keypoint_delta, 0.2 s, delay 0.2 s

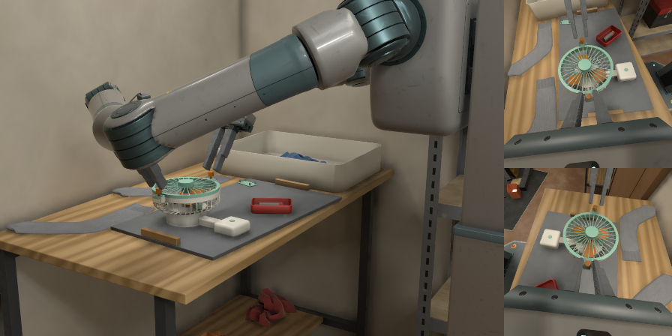R -105 434 1709, -34 82 -46, -81 0 59, 23. L -231 431 1541, 34 82 46, 80 0 -60, 23. Base. Camera 569, 0 25 97, 100 0 0

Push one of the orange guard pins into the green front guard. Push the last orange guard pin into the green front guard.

R494492493500500499500501499 L505494508501500499501500499
